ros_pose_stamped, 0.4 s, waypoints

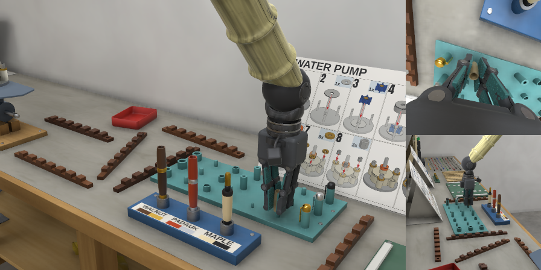R 844 -352 50, 0 0 -100, -17 98 0, 14. Base. Camera 185 -852 509, 63 69 -37, 74 -67 0
pose: {position: {x: 0.8440, y: -0.3516, z: 0.0502}, orientation: {x: 0.087, y: -0.996, z: -0.001, w: 0.000}}
gripper: {position: 0.0144}
base: {forward: 0.0000, left: 0.0000, turn_left: 0.000}

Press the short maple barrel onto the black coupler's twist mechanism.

pose: {position: {x: 0.7715, y: -0.3409, z: 0.1510}, orientation: {x: 0.087, y: -0.996, z: 0.000, w: 0.001}}
gripper: {position: 0.0000}
